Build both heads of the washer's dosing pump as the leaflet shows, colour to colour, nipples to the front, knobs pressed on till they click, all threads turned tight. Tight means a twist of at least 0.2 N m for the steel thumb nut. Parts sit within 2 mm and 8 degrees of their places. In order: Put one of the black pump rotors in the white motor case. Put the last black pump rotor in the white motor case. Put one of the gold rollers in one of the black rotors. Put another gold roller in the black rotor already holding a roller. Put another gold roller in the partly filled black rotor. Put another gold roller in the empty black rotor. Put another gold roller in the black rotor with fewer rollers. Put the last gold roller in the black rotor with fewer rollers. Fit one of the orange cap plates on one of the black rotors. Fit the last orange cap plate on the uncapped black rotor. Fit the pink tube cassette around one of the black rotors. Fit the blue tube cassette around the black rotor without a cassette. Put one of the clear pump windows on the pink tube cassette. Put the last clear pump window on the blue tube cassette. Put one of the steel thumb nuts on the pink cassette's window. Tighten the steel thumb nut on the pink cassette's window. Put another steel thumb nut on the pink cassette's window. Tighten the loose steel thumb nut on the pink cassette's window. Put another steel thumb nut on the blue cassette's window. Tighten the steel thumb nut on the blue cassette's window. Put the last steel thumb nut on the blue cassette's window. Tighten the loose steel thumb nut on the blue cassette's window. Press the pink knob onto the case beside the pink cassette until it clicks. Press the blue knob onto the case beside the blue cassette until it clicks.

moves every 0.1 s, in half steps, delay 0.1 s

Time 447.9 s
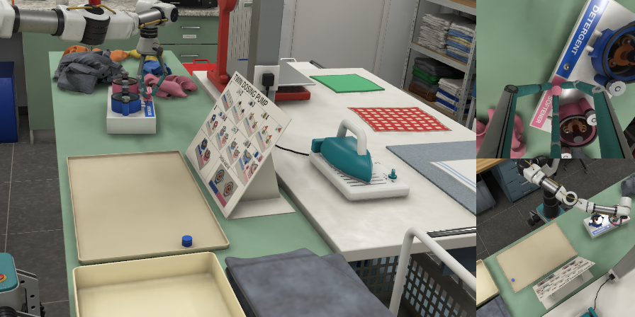C523 R432666764500600500400500490023t500484699i516511699m483510700e401590680

Rt500493500i505502499m496503499
Ri504502500m496502500
Rt500495500i503500500
hold
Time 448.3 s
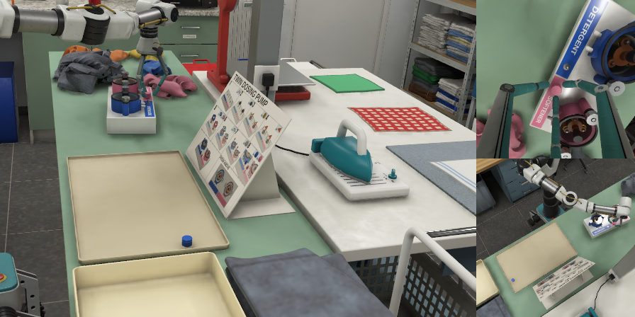C523 R432666764500600500400500490034t500477699i520512699m479512700e401590680

R496488500
R496470500
R497444501t500500501
R497422501
R499416486
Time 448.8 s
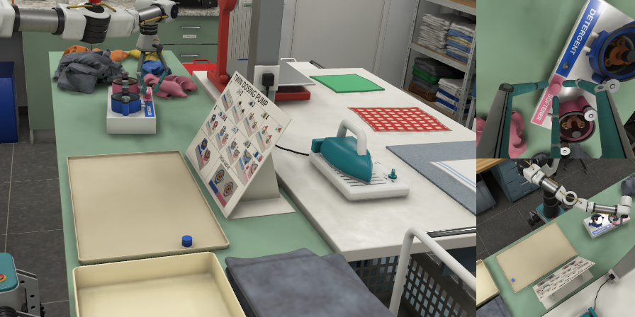C523 R432660764500600500400500490034t500476700i520512699m479512700e402587680

R505428461
R514452427500502500500
R523472395
R529484375499504502500
